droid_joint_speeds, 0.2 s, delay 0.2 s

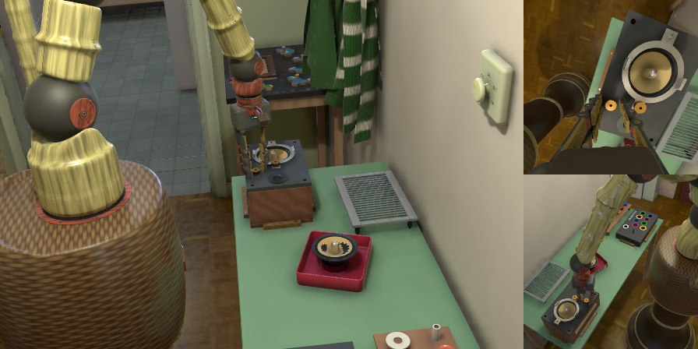R joints -40 24 41 91 0 24 -63, 429 337 146, 0 -1 -100, 97 23 0, 35. Torso joints 371. Base. Camera 187 -1089 956, 15 85 -50, 97 -22 -7

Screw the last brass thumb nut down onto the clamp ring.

[0.02, 0.00, 0.00, 0.01, 0.10, -0.01, -0.77, 0.87, 0.000, 0.000, 0.000, 0.00]
